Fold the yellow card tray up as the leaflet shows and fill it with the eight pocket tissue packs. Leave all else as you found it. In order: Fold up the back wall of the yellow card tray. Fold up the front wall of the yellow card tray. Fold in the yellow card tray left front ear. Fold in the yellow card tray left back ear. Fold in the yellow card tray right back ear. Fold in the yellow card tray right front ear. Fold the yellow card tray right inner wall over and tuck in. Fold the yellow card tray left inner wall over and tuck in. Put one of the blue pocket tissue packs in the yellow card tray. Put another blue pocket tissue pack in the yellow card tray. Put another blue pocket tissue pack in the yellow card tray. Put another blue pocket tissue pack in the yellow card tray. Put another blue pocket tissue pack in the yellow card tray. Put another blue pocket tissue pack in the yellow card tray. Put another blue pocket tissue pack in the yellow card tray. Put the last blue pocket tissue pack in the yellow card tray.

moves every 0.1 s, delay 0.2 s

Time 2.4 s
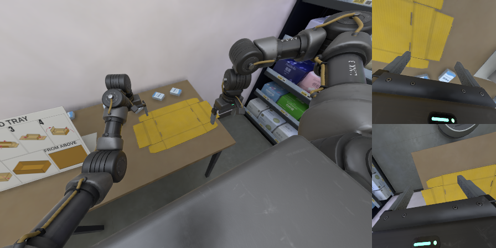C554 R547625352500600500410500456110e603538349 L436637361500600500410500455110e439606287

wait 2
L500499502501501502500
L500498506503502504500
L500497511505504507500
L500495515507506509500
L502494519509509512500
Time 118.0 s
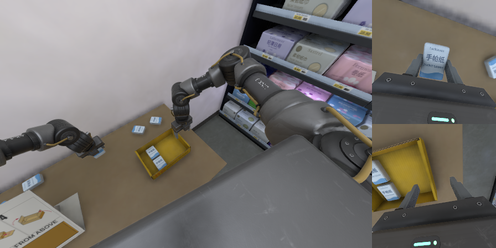C554 R497669358501600501577499564076e546563360 L381671332473593526571501570054e372569271

L571500504e538508530
L571500504500503500500e542508530
L570501505500503500500e546509529
L571501505e550509528
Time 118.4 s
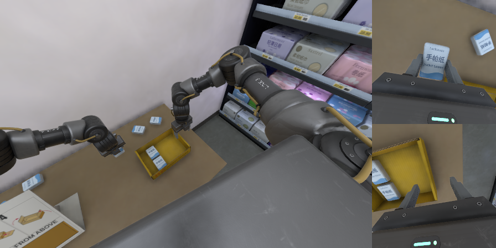C554 R497668358501600501577499564076e546563360 L408671333474592528573501568054e384571282

L569500505499502500500
L565500504499502500500
L558500503500503500500
L544500502
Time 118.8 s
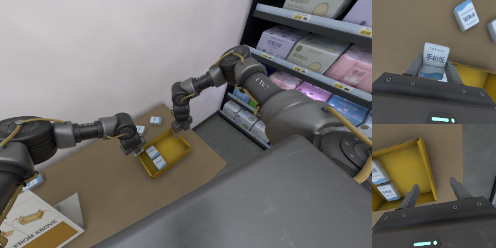C554 R497668358501600501577499564076e546563360 L434671335475593528576501565054e402574292

L531500501
L516500501
hold
L500500500
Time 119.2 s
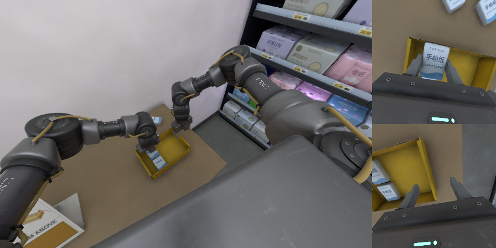C554 R497668358501600501577499564076e546563360 L450671336475593529577501564054e417577297

hold
hold
L500509500
L499519500
L499527500
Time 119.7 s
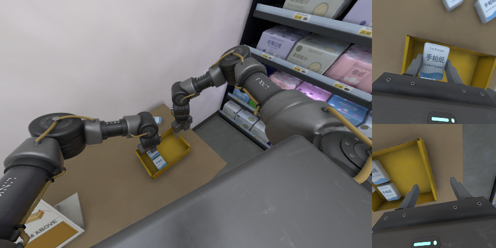C554 R497668358501600501577499564076e546563360 L451671336475593529577501564054e419577298

L499528500
L500524500
L500517500
L500509500
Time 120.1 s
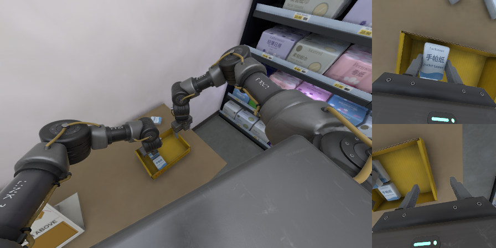C554 R497668358501600501577499564076e546563360 L451681336475593528577501564054e420583296

hold
hold
hold
hold
hold
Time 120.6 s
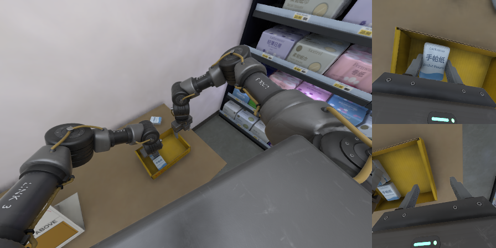C554 R497668358501600501577499564076e546563360 L450684337475593529577501564054e421586295

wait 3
L500501500500500500540
L500501500500500500540
L500500499500500500539
hold
hold
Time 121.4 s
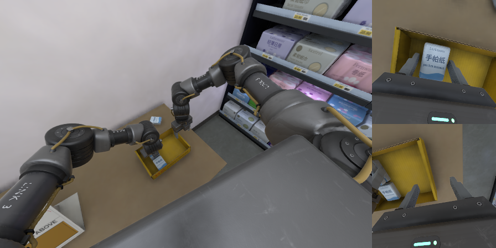C554 R497668358501600501577499564076e546563360 L450684337475593529577501564078e421586295

L500500500
L500495500
L500487500
L499475498
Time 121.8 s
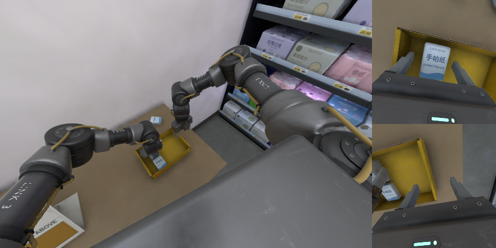C554 R497668358501600501577499564076e546563360 L450684336475593529577501564095e421586295

L498466493499500499500e488475505
L494465480497500498500e481469504
L487473463495500496500e471468500
L480483446493499494500e466468496
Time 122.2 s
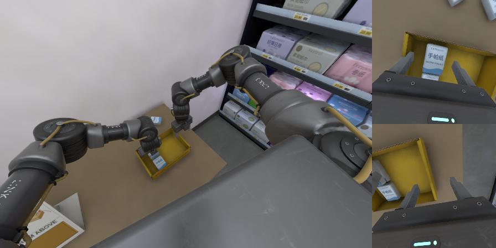C554 R497668358501600501577499564076e546563360 L450675335476593528577500564095e418581296

L476489435491499493500e458476489
L475490430490499493500e454485483
L475490427490499492500e451493476
L475490427490499492500
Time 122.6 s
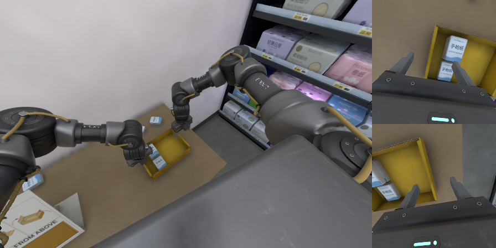C554 R497668358501600501577499564076e546563360 L443668315483596520577500564095e406569295

L475490428490499492500
L476494427490499493500
L476498428490499493500
L476504427490499492500
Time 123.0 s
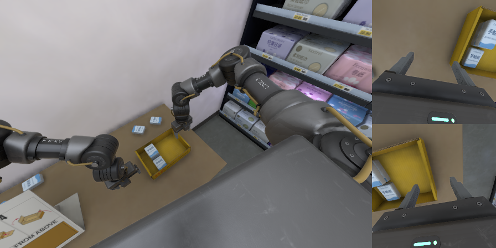C554 R497668358501600501577499564076e546563360 L434664288493599509576500565095e388567285

L476509428490499492500
L476514428491499492500
L476516430491500492500
L476517430491500492500
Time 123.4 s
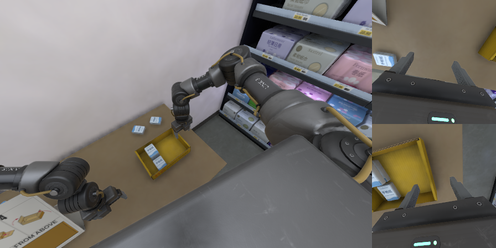C554 R497668358501600500577499564076e546563360 L426665265501600498575500566095e369571267

L476516430491499492500
L477516432491499493500
L479515437492499493500
L483512447493500494500e491500430
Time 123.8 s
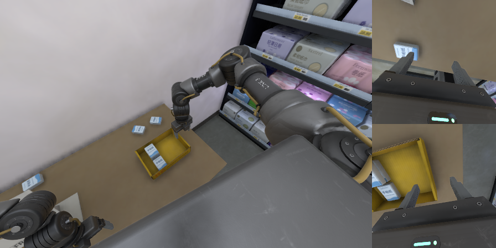C554 R497668358501600501577499564076e546563360 L417671239511598487575500566095e355577237

L487509462495500496500
L492505477497500498500
L496502490
hold
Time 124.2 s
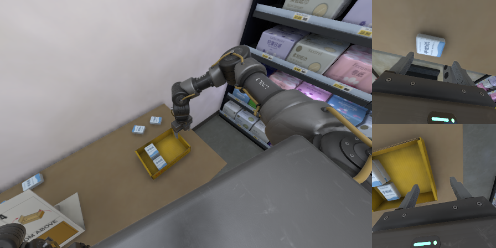C554 R497668358501600501577499564076e546563361 L410676217519595478575500567095e351577210

hold
hold
L498507499500500500497
L495516498500500500496
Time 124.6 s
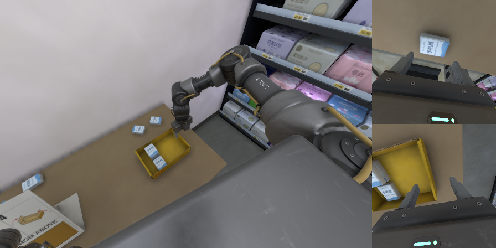C554 R497668358501600501577499564076e546563360 L409676215520595477574501567095e350576207

L495527497
L496533498500500500497
L498531499
L499523500500500500497
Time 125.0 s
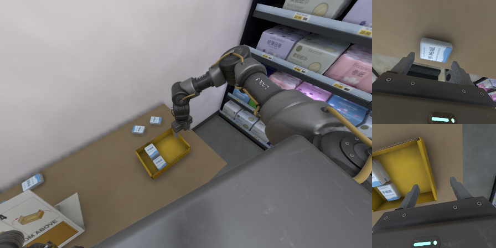C554 R497668358501600501577499564076e546563361 L408683215520595477574501567088e351578207

L500512500
L500504500500500500497
hold
L500500500500500500497
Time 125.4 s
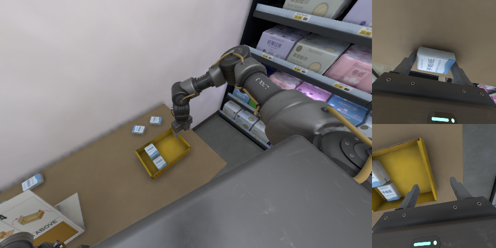C554 R497668358501600501577499564076e546563360 L408691215520595476575501567082e353584208

L500500500
L500500500500500500497
hold
L500500500501500500497
